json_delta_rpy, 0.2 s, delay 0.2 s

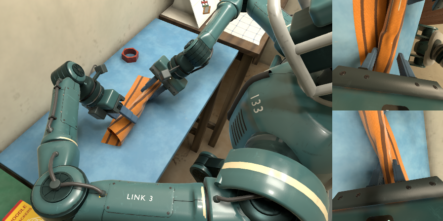R 426 -60 37, 52 33 -79, 84 -1 55, 23. L 421 66 41, -52 -35 -78, -83 0 56, 50. Base. Camera 139 438 654, 25 -58 -77, -87 -49 8

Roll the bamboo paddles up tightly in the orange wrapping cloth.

{"right": {"position": {"x": -1.9, "y": 0.3, "z": -5.7}, "rotation": {"roll": 0.3, "pitch": 14.4, "yaw": 0.1}, "grip": 0.11}, "left": {"position": {"x": 0.1, "y": 0.0, "z": -5.1}, "rotation": {"roll": -0.1, "pitch": -14.3, "yaw": 0.0}}}
